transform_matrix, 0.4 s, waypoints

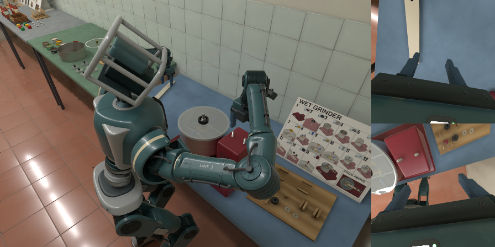R 359 -251 355, 0 1 -100, 18 -98 -1, 110. L 419 570 113, -1 -1 -100, 47 -88 0, 60. Base. Camera -117 -727 952, 34 68 -65, 88 -48 -4
right matrix: 0.984 0.177 0.001 0.359 0.177 -0.984 0.006 -0.251 0.002 -0.005 -1.000 0.355; gripper: 0.110
left matrix: 0.881 0.473 -0.010 0.419 0.473 -0.881 -0.009 0.570 -0.013 0.004 -1.000 0.113; gripper: 0.060
base: 0.000 0.000 0.000

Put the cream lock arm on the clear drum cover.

right matrix: 0.984 0.177 0.000 0.359 0.177 -0.984 0.005 -0.251 0.001 -0.005 -1.000 0.355
left matrix: 0.817 0.577 0.002 0.431 0.577 -0.817 -0.003 0.656 0.000 0.003 -1.000 0.071
